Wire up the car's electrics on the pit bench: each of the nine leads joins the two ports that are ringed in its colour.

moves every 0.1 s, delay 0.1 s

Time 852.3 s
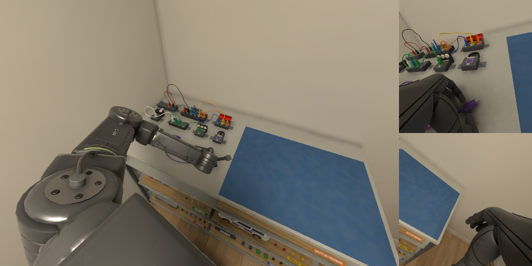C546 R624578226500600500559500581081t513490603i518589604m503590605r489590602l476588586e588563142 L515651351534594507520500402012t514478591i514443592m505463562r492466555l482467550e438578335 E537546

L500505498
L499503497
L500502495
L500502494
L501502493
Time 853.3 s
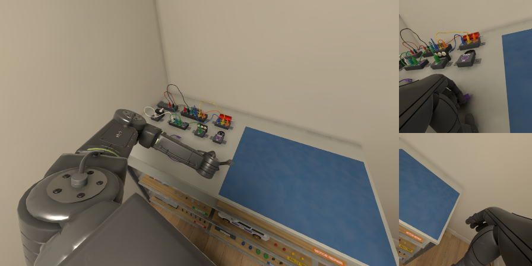C546 R624578226500600500559500581081t513490603i518589604m503590605r489590602l476588586e588563142 L516653348534594508520501402012t514478591i515444591m505463562r492466555l482467550e439580335 E537546

Li499499502
hold
hold
hold
L499501499e502498501
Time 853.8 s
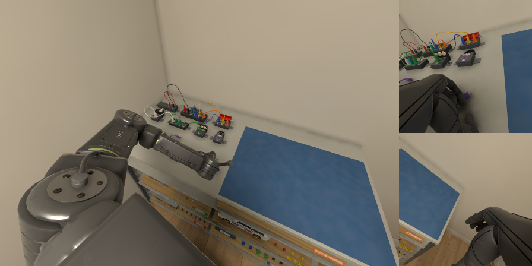C546 R624578226500600500559500581081t513490603i518589604m503590605r489590602l476588586e588563142 L517653347534594508520501402012t514478591i514444592m505463562r492466555l482467550e439580335 E537546

L499498500e501496502
L498496501e499494502
L498494504
L497495509
L496497512i500500499
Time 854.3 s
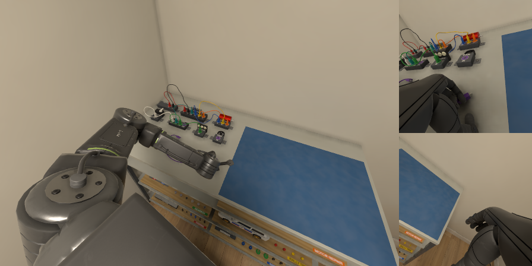C546 R624578226500600500559500581081t513490603i518589604m503590605r489590602l476588586e588563142 L516652348533594507520500402012t514478591i514443593m505463562r492466555l482467550e439579335 E537546

L495500514
L496503514
L497506510
L498508504
L499506498
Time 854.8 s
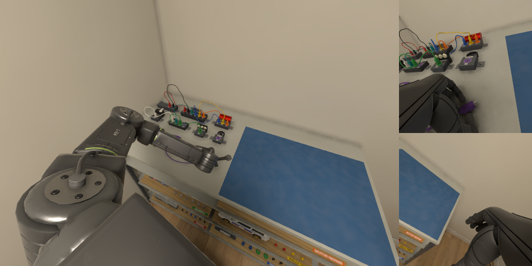C546 R624578226500600500559500581081t513490603i518589604m503590605r489590602l476588586e588563142 L515653353534594507520500402012t514478591i514443592m505463562r492466555l482467550e438578335 E537546

L500503495
L501501493
L501499493
L501499493
L500498493
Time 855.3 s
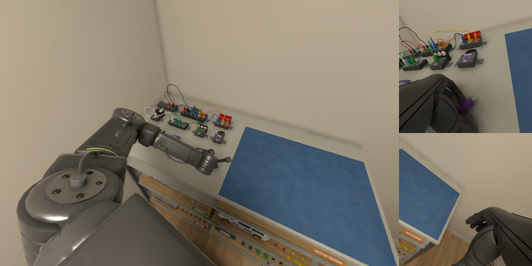C546 R624578226500600500559500581081t513490603i518589604m503590605r489590602l476588586e588563142 L516654351534594507520500402012t514478591i514443592m505463562r492466555l482467550e439579334 E537546

L500499493
L500498493
L500496495
L499494498
L495491505
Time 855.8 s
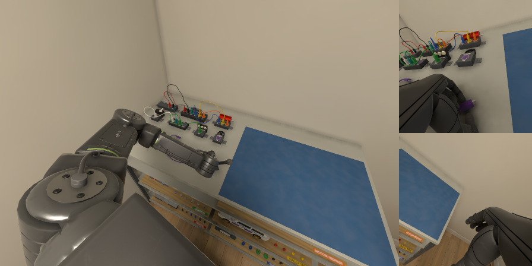C546 R624578226500600500559500581081t513490603i518589604m503590605r489590602l476588586e588563142 L516653348534594507520500402012t514478591i514443592m505463562r492466555l482467550e439580334 E537546

L492489509
L493491509
hold
hold
hold
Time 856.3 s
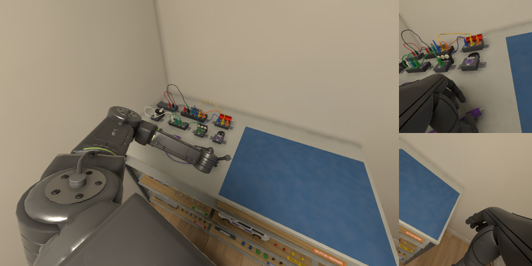C546 R624578226500600500559500581081t513490603i518589604m503590605r489590602l476588586e588563142 L514650351534594507520500402012t514478591i514443592m505463562r492466555l482467550e436577334 E537546

hold
L501504498500505500500
L502509497500510500500e498499500
L502514498500510500500e501501500
L500514499e502502500
L500510499
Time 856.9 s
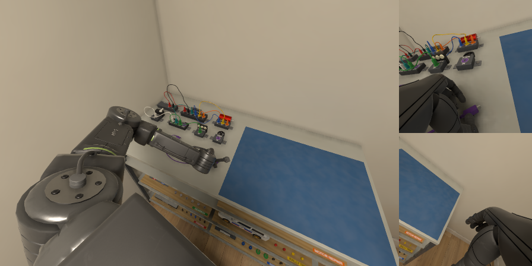C546 R624578226500600500559500581081t513490603i518589604m503590605r489590602l476588586e588563142 L515653351534594504511500401012t514478591i514443592m505463562r492466555l482467550e436578334 E537546

L499505499
hold
hold
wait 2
Lt500497500i500503500
Lt501495500i501506500
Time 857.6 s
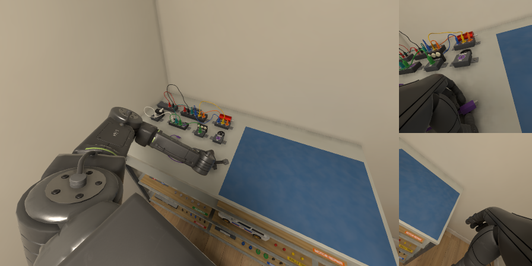C546 R624578226500600500559500581081t513490603i518589604m503590605r489590602l476588586e588563142 L515655351534594503510500400012t514477591i514444592m505463562r492466555l482467550e437578334 E537546

hold
Lt500497500i501506500
Li501506500
Li501506500
Lt500498499i501506499
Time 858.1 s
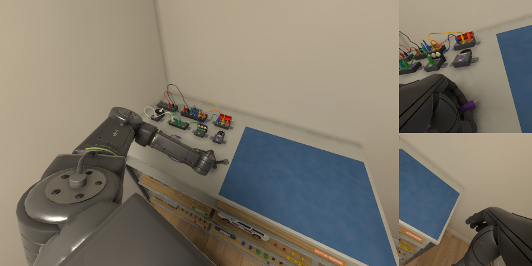C546 R624578226500600500559500581081t513490603i518589604m503590605r489590602l476588586e588563142 L515655351534594503510500400002t515473591i516454592m505463562r492466555l482467550e437578334 E537546

Lt500497499i500505499
Lt500499499i500502499
Lt500497498i500503497m500500498r500500498l500500498
Lt501495497i501505496m500500497
Li501504497r500500497l501500498
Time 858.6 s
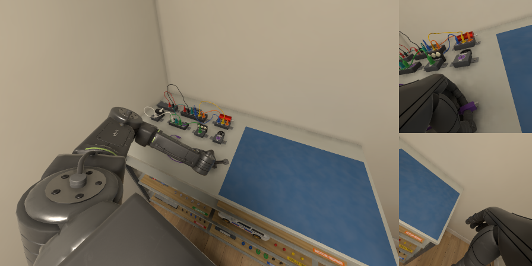C546 R624578226500600500559500581081t513490603i518589604m503590605r489590602l476588586e588563142 L515655351534594503510500400000t515472590i516455591m505463560r492466554l482467549e437578334 E537546

Lt501495498i501505498m500500497l501500498
Lr500500498
Lm500500497r500500498l500500498
hold
Lm500500497r500500498l500500498
hold
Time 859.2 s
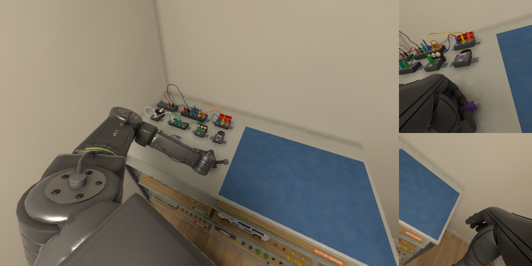C546 R624578226500600500559500581081t513490603i518589604m503590605r489590602l476588586e588563142 L515655351534594503510500400000t515472590i516455592m506463555r492466550l482467545e437578334 E537546

L502495498498503501500t501492496i502508495m500500498r500499498l500499498
L507488496494509504500t501490496i502510494m500499498
L515484491490515506500r500499498
L524484484488518507500t501489495l500499499
L532488477487519507500r499499499
L538492471487519508500e535492509
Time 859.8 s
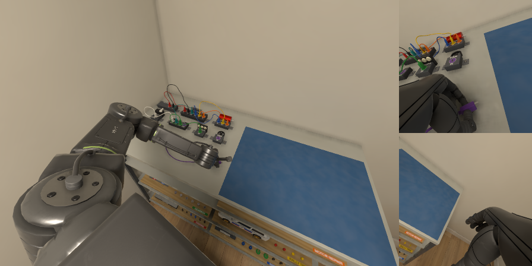C546 R624578226500600500559500581081t513490603i518589604m503590605r489590602l476588586e588563142 L522650346525596486491487401000t514472590i516455592m506462553r492465548l482465543e440574337 E537546

L541495468487519508500e543494508
L543497466487519508500e548495506
L543497466487519508500e550497503
L544497465487519508500e552498500
L543497466487516507500e551500497
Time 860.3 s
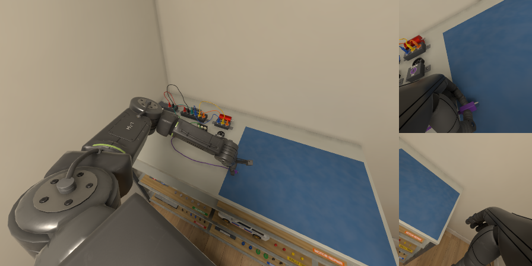C546 R624578226500600500559500581081t513490603i518589604m503590605r489590602l476588586e588563142 L539649331506593463468466411000t514472590i516455592m506462553r491465547l482465543e460572339 E537546

L543498467487512506500e551502493
L543499469487507506500
L543500470488504506500
L542501471488501505500
L542501471489500505500
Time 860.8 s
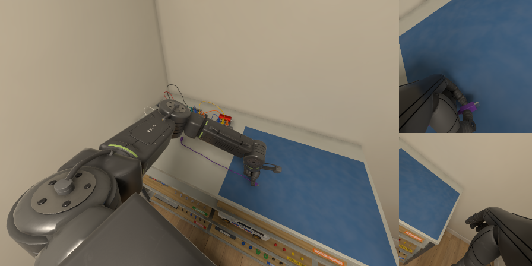C546 R624578225500600500559500581081t513490603i518589604m503590605r489590602l476588586e587563142 L558649317492584446462448424000t514472590i516455592m506462553r491465547l482465543e481574334 E537546

L541502473489500505500
L540503474489500505500
L534505477490500504500
L525506483493500503500
L515509489
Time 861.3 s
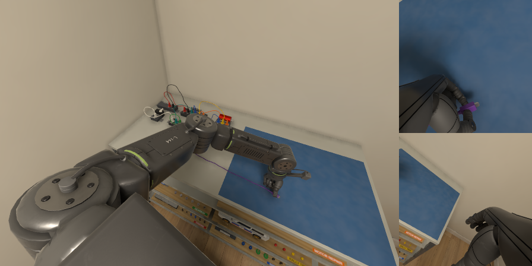C546 R624578226500600500559500581081t513490603i518589604m503590605r489590602l476588586e587563142 L573650307487574435466435432000t514472590i516455592m506462553r491465547l482465543e498580323 E537546

L506511495i502511493r500499499
L501510498
hold
L499505499
hold
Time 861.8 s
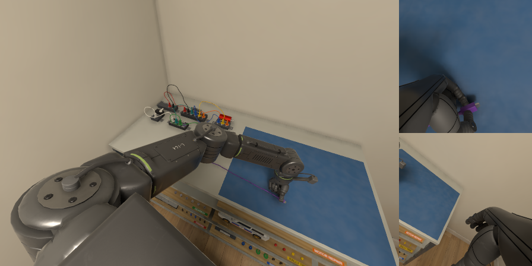C546 R624578226500600500559500581081t513490603i518589604m503590605r489590602l476588586e588563142 L576653306486573433467433433001t515473591i517457592m506462553r491464547l482465543e502581320 E537546

hold
hold
Li501507494
hold
hold
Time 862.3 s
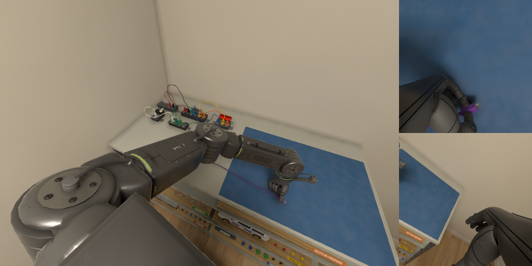C546 R624578226500600500559500581081t513490603i518589604m503590605r489590602l476588586e588563142 L576653306487574434467434433001t514474591i517458591m506462553r491464547l482465543e502581320 E537546

hold
hold
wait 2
L498501498t502490496i501505497e501499500
L498499499t500497499i500501499e501497501
L498498500t500501500i500499500e501497501
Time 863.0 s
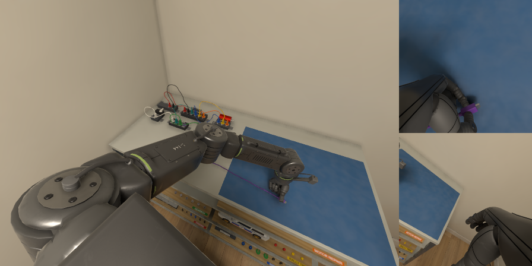C546 R624578226500600500559500581081t513490603i518589604m503590605r489590602l476588586e588563142 L576653306487574434467434433001t514474591i518458591m506462553r491464547l482465543e502581321 E537546

L499497501t500502500i499498500e501498500
L499496503t500503500i500498500e501498500
L500495504t500503500i500497500
L500494505t500506500i499492500m500501502r500500501l500500501
L501494505501500499500i498488500m500501505r500501503
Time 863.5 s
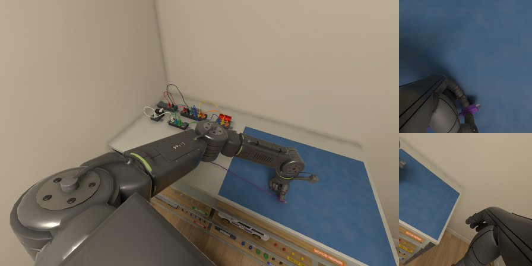C546 R624578226500600500559500581081t513490603i518589604m503590605r489590602l476588586e587563142 L576652306486573433467433434007t514478591i517455591m506462553r491464547l482465543e502580321 E537546

L500495503505500495500t500502499l500502504
L498496500510501491500t500498499m500500505r500502505l500501503
L496496498514501487500t500496500i499498500m500500505r500500504l501501505
L495496497515501486500t500497500r500500503
L495496496515501485500r500500502l501501502
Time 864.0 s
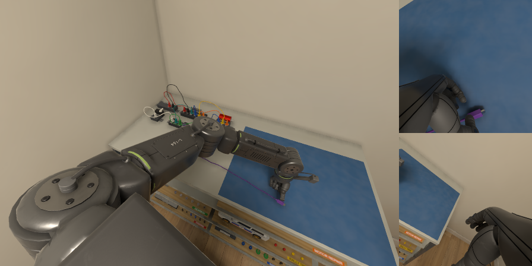C546 R624578226500600500559500581081t513490603i518589604m503590605r489590602l476588586e587563142 L576650307495583445459448425012t514478591i515444592m506463561r492465553l482467549e497577325 E537546

L496496496515502485500l500500501e488493510
L496496496515502485500r500500501l500500501
L496496496515502486500r500500501
L496497496515502486500
L496497496515501486500
